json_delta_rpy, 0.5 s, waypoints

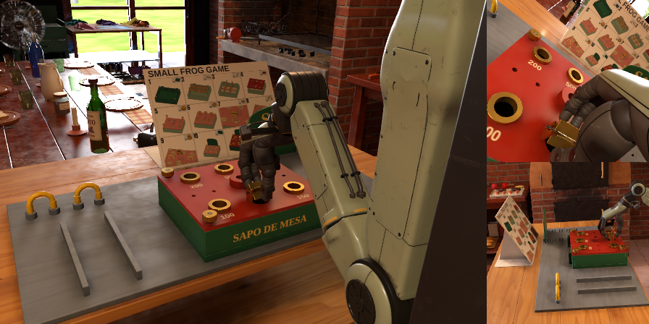R 477 36 119, 1 -6 -100, 99 12 0, 38, tips 20 28 148, 31 85 150, 8 85 150, -14 48 79. Base. Camera -288 308 522, 88 -27 -39, -28 -96 3

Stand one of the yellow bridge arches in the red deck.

{"arm": {"position": {"x": -0.3, "y": 0.0, "z": 36.9}, "grip": 0.51, "thumb": {"thumb_x": 0.0, "thumb_y": -12.1, "thumb_z": 0.0}, "index": {"index_x": 0.0, "index_y": 11.0, "index_z": 0.0}, "middle": {"middle_x": 0.0, "middle_y": 11.0, "middle_z": 0.1}, "ring": {"ring_x": 0.0, "ring_y": 0.0, "ring_z": 0.9}}}
